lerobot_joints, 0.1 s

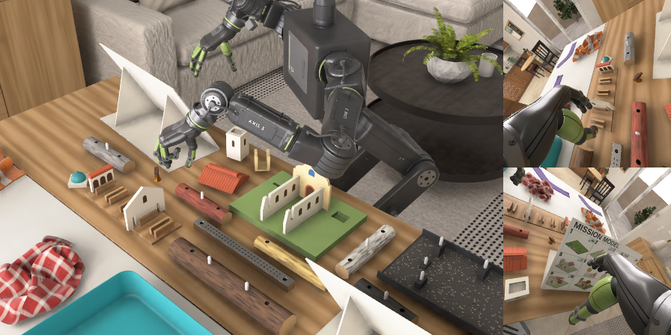R joints 115 27 -78 132 84 -103 102, 366 -51 1009, 1 -2 -100, 100 0 1, 96, tips 15 -12 123, 21 106 124, 4 106 125, -13 107 122, -28 104 102. L joints 75 63 -53 100 78 -76 11, 551 308 948, 2 1 -100, -92 39 -2, 34, tips 15 -22 124, 24 -71 125, 6 -71 125, -10 -41 66, -22 -39 60. Torso joints 302. Base. Camera 725 1538 1789, -23 -79 -57, -96 29 0
{"right_j1.pos": 115.0, "right_j2.pos": 27.4, "right_j3.pos": -78.0, "right_j4.pos": 132.0, "right_j5.pos": 84.3, "right_j6.pos": -103.2, "right_j7.pos": 102.1, "right_grip.pos": 100, "right_thumb_x.pos": 14.9, "right_thumb_y.pos": -12.0, "right_thumb_z.pos": 123.1, "right_index_x.pos": 21.1, "right_index_y.pos": 105.6, "right_index_z.pos": 124.2, "right_middle_x.pos": 3.9, "right_middle_y.pos": 106.3, "right_middle_z.pos": 125.3, "right_ring_x.pos": -12.5, "right_ring_y.pos": 106.7, "right_ring_z.pos": 121.6, "right_little_x.pos": -28.1, "right_little_y.pos": 104.4, "right_little_z.pos": 102.2, "left_j1.pos": 75.1, "left_j2.pos": 62.9, "left_j3.pos": -53.2, "left_j4.pos": 100.2, "left_j5.pos": 78.2, "left_j6.pos": -75.9, "left_j7.pos": 10.5, "left_grip.pos": 36, "left_thumb_x.pos": 15.1, "left_thumb_y.pos": -22.2, "left_thumb_z.pos": 124.5, "left_index_x.pos": 23.6, "left_index_y.pos": -71.4, "left_index_z.pos": 125.2, "left_middle_x.pos": 6.1, "left_middle_y.pos": -71.2, "left_middle_z.pos": 125.0, "left_ring_x.pos": -10.2, "left_ring_y.pos": -40.7, "left_ring_z.pos": 66.1, "left_little_x.pos": -21.8, "left_little_y.pos": -38.7, "left_little_z.pos": 59.7, "t1.pos": 301.8, "forward.pos": 0.0, "left.pos": 0.0, "turn_left.pos": 0.0}

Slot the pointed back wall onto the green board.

{"right_j1.pos": 115.0, "right_j2.pos": 27.4, "right_j3.pos": -78.0, "right_j4.pos": 132.0, "right_j5.pos": 84.3, "right_j6.pos": -103.3, "right_j7.pos": 102.1, "right_grip.pos": 100, "right_thumb_x.pos": 14.9, "right_thumb_y.pos": -12.0, "right_thumb_z.pos": 123.1, "right_index_x.pos": 21.1, "right_index_y.pos": 105.6, "right_index_z.pos": 124.3, "right_middle_x.pos": 3.9, "right_middle_y.pos": 106.3, "right_middle_z.pos": 125.3, "right_ring_x.pos": -12.6, "right_ring_y.pos": 106.7, "right_ring_z.pos": 121.6, "right_little_x.pos": -28.2, "right_little_y.pos": 104.3, "right_little_z.pos": 102.2, "left_j1.pos": 75.4, "left_j2.pos": 58.4, "left_j3.pos": -52.9, "left_j4.pos": 91.9, "left_j5.pos": 82.6, "left_j6.pos": -75.5, "left_j7.pos": -2.9, "left_grip.pos": 35, "left_thumb_x.pos": 15.1, "left_thumb_y.pos": -21.4, "left_thumb_z.pos": 124.6, "left_index_x.pos": 23.6, "left_index_y.pos": -71.4, "left_index_z.pos": 125.2, "left_middle_x.pos": 6.1, "left_middle_y.pos": -71.1, "left_middle_z.pos": 125.1, "left_ring_x.pos": -10.3, "left_ring_y.pos": -40.8, "left_ring_z.pos": 65.7, "left_little_x.pos": -21.5, "left_little_y.pos": -38.6, "left_little_z.pos": 59.7, "t1.pos": 301.8, "forward.pos": -0.1, "left.pos": -0.3, "turn_left.pos": 0.0}
